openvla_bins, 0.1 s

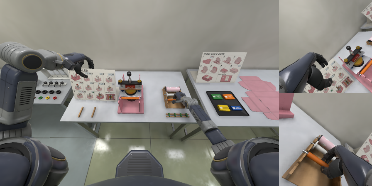R 333 62 865, 0 44 90, 0 -90 44, 12, tips 15 33 124, 24 61 126, 5 61 126, -10 40 61, -21 39 55. L -270 -116 492, 7 40 91, -26 89 -37, 44, tips 15 -17 124, 24 -76 125, 6 -76 125, -10 -40 66, -21 -40 59. Base. Head 0 52. Camera 1508, 0 -61 -79

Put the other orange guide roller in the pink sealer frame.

128 121 119 128 128 128 0 128 128 128 128 128 128 128 128 128 128 128 128 128 129 127 128 128 128 128 128 128 117 128 128 128 128 128 128 128 128 128 128 128 128 128 128 128 128 128 128 128 128
